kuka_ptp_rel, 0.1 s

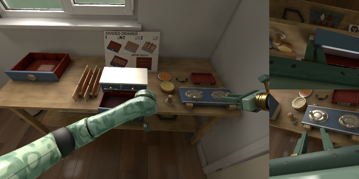R joints 6 55 1 100 -124 61 -40, 510 -415 210, 66 33 -68, 44 -90 0, 32. L joints 43 4 -63 92 48 -112 96, 477 -25 135, 46 -3 -89, 7 100 0, 4. Torso joints 372. Base. Head 2 48. Camera 133 4 667, 67 3 -75, 4 -100 0

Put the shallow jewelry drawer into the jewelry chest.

R: PTP_REL {A1 0.01, A2 0.00, A3 -0.02, A4 0.08, A5 -0.09, A6 0.02, A7 0.10}
L: PTP_REL {A1 0.47, A2 -0.20, A3 0.11, A4 -0.99, A5 -0.08, A6 0.81, A7 -0.66}
L: GRIP(0.1)
